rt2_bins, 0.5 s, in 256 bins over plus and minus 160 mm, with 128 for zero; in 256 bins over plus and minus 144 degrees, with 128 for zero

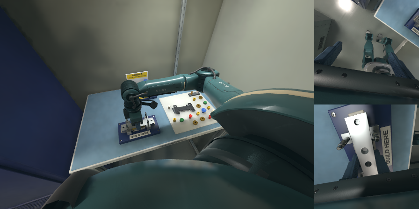R 395 -133 37, 1 0 -100, -95 30 -1, 36. L 301 217 336, 0 0 -100, 0 -100 0, 110. Base. Head -34 46. Camera 96 -46 477, 58 -40 -71, -57 -82 0

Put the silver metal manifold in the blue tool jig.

0 128 128 127 128 128 128 140 128 128 128 128 128 128 0 128 128 128 128 128
